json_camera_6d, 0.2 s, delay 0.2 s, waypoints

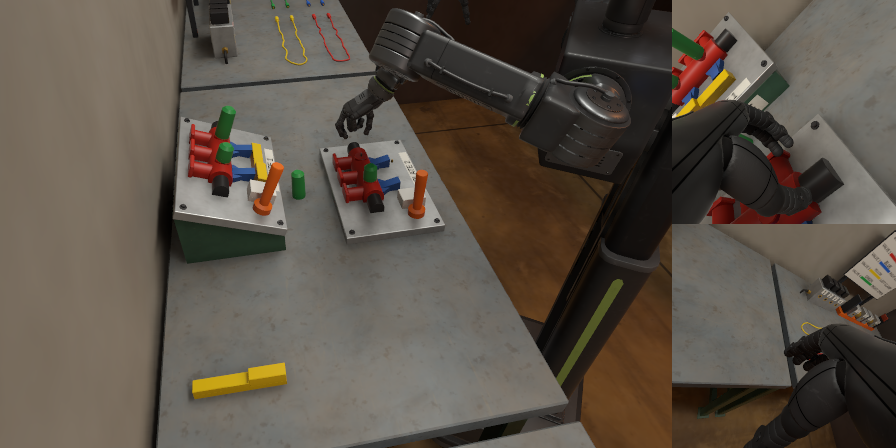R 288 -528 1261, 0 73 68, -91 -28 29, 81, tips 13 -10 103, 18 89 104, 3 90 105, -11 90 102, -24 88 86. L 48 -226 1212, 0 73 68, 98 -12 13, 40, tips 13 -13 104, 20 -65 105, 5 -65 105, -8 -34 53, -18 -33 49. Base. Camera 749, 0 -73 -68
{"right": {"position": [0.288, -0.528, 1.261], "rotation": [-0.404, 0.624, -0.669, -0.915, -0.277, 0.293], "gripper": 0.081, "thumb": [0.013, -0.010, 0.103], "index": [0.018, 0.089, 0.104], "middle": [0.003, 0.090, 0.105], "ring": [-0.011, 0.090, 0.102], "little": [-0.024, 0.088, 0.086]}, "left": {"position": [0.048, -0.226, 1.212], "rotation": [-0.179, -0.672, 0.719, 0.984, -0.121, 0.132], "gripper": 0.040, "thumb": [0.013, -0.013, 0.104], "index": [0.020, -0.065, 0.105], "middle": [0.005, -0.065, 0.105], "ring": [-0.008, -0.034, 0.053], "little": [-0.018, -0.033, 0.049]}, "base": [0.000, 0.000, 0.000]}

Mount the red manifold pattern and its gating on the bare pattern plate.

{"right": {"position": [0.287, -0.528, 1.260], "rotation": [-0.405, 0.623, -0.670, -0.914, -0.277, 0.295], "gripper": 0.081, "thumb": [0.013, -0.010, 0.103], "index": [0.018, 0.089, 0.104], "middle": [0.003, 0.090, 0.105], "ring": [-0.011, 0.090, 0.102], "little": [-0.024, 0.088, 0.086]}, "left": {"position": [0.048, -0.226, 1.212], "rotation": [-0.178, -0.672, 0.719, 0.984, -0.118, 0.133], "gripper": 0.040, "thumb": [0.013, -0.013, 0.104], "index": [0.020, -0.066, 0.105], "middle": [0.005, -0.066, 0.105], "ring": [-0.008, -0.034, 0.055], "little": [-0.018, -0.033, 0.049]}, "base": [0.002, -0.001, 0.005]}
